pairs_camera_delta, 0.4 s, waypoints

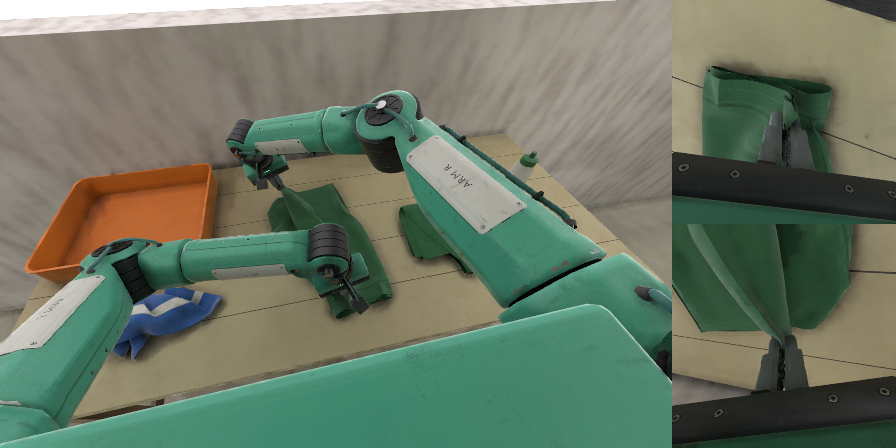R -176 -121 800, 19 39 90, -90 43 0, 3. L 28 163 613, 20 57 80, -93 37 -3, 5. Base. Head -12 52. Camera 657, 0 -61 -79

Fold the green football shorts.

R: position x=-32 y=+34 z=+21 rotation rx=+1.3 ry=+3.1 rz=-3.5 grip=-3 | L: position x=-9 y=+18 z=+10 rotation rx=+0.8 ry=+4.8 rz=-5.9 grip=-1 | base forward=+0 left=+0 turn_left=+0.0
